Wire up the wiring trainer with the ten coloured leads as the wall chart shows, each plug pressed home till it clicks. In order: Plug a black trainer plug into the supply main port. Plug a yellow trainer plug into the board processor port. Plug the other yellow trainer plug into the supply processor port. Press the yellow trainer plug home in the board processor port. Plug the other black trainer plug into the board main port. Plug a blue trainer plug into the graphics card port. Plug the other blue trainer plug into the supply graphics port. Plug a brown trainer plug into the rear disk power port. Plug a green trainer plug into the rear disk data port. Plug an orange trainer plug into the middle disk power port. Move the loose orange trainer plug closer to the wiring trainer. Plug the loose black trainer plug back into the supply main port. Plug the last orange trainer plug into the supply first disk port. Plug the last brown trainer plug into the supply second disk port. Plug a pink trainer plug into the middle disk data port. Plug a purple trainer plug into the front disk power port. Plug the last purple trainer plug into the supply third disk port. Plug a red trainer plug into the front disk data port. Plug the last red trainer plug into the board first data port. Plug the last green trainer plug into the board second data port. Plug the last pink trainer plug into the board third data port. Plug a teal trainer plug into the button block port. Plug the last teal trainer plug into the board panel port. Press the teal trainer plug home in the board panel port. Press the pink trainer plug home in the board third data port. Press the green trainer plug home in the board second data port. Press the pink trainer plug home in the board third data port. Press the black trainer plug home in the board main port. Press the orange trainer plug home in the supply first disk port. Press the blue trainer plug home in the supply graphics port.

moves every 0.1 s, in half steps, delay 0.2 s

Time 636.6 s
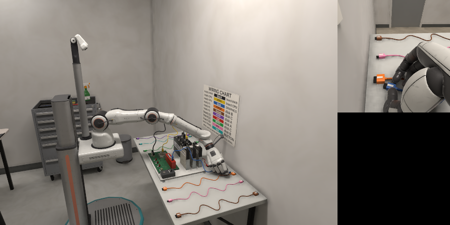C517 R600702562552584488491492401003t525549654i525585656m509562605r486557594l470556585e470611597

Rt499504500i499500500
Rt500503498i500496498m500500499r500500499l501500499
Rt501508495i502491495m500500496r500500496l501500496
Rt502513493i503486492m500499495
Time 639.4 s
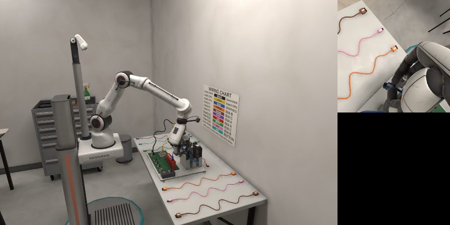C517 R525655547537590523427543446001t525550655i526581657m509564589r486561579l469560572e431545580

R412462514532532518500
R413458523532532518500
R418456529532532518500
R425456540532532518500
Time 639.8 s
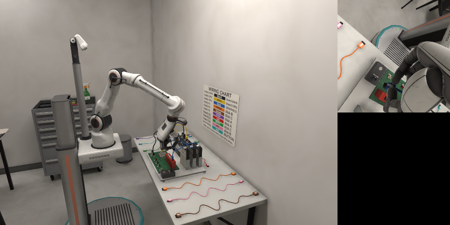C517 R503646549534587536412543481001t525550655i526581657m509564589r486561579l469560572e421540576

R431454548531534519500
R440450560531534519500
R452450567529532518500
R463450575529532518500
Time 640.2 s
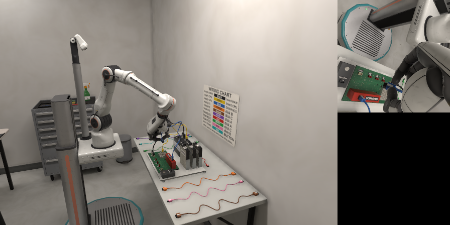C517 R488636559535582545407533513001t525550655i526581657m509564589r486561579l469560572e412536577

R470452576529530518500
R484470549520518513500
R496488518
hold
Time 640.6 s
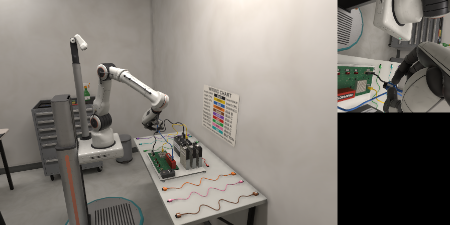C517 R480626574538577551410518539001t525550655i526581657m509564589r486561579l469560572e404533580

Rt501515492i503487493
Rt500511494i502491495m500500499r500501499l500500499
R499500502t499508496i501494497
R498498506502502501500
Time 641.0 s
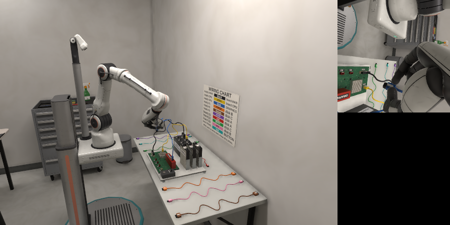C517 R480625575537577553410515540001t525550655i526581657m509564589r486561579l469560572e404533580

R495482535511512506500l501500500
R492462568518524512500m500500501
R494452587523530516500t502509495i502491495
R501452592523532519500t502511495i502490495
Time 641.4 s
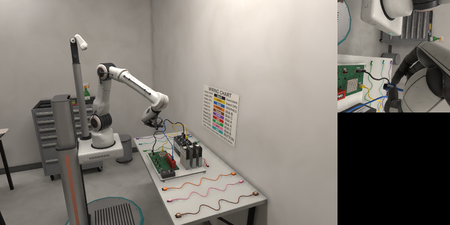C517 R480624578537576554411512544001t524550655i526581657m509564588r486562579l468560571e403533581

R510454597523532519500t502512494i502488494
R517456598523530516500t502514493i502487493
R525460594522528515500t502516492i503485492
R532464592522528515500i503485491
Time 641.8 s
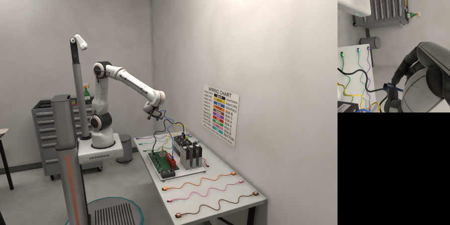C517 R480614597540572556424493564001t524550655i526581657m509564589r486562579l469560571e396530586

R546472590520526513500
R557478586518524512500
R573494568515520510500
R585510547515518507500
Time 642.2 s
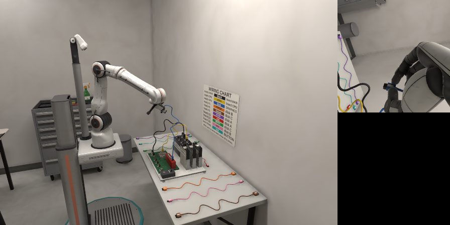C517 R489606620543570557442473577001t524550655i526581657m509564589r486562579l469560571e393530589

R595528519513516506500
R592542494510512503500
R585552473507510501500
R580560461504508501500
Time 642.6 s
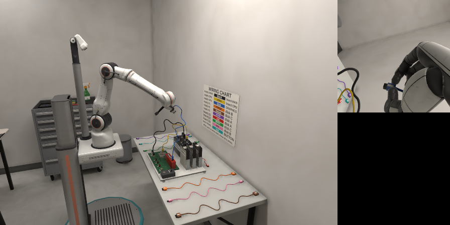C517 R508610629543569558454462580001t524550655i526581657m509564589r486562579l469560571e406532588

R573564453503504500500
R568568449
R565572447
R561574449
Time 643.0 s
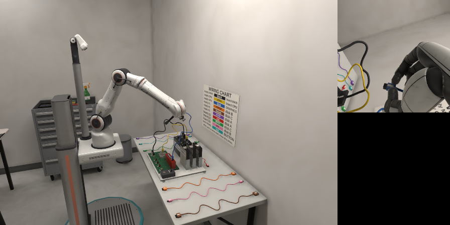C517 R525623621543568559457458580001t524550655i526581657m509564589r486562579l469560571e425541582

R553578453493506489500
R545582459486510479500
R529576477478512467500
R515570497474512462500
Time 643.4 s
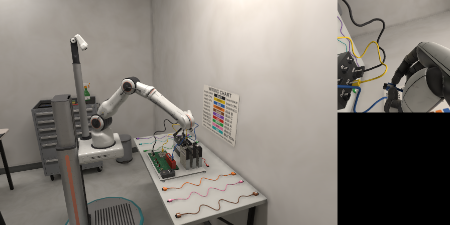C517 R537637612545568558457459580001t524550655i526581657m509564589r486562579l469560571e440554575

R498558519473512460500
R484550533476512466500
R477534535480510477500
R479522529487506487500
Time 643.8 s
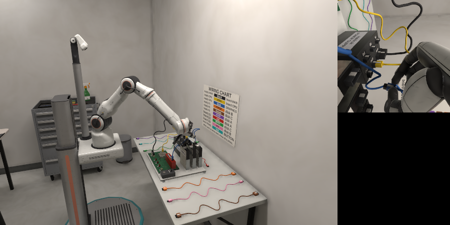C517 R542653611567560543456487589001t524550655i526581657m509564589r486562579l469560571e440552576

R484512520493502492500
R486510517497500495500t503515492i503486492
R490506513495500496500t502511495i502490495m500500499
R493504509497500498500t502507496i502493496
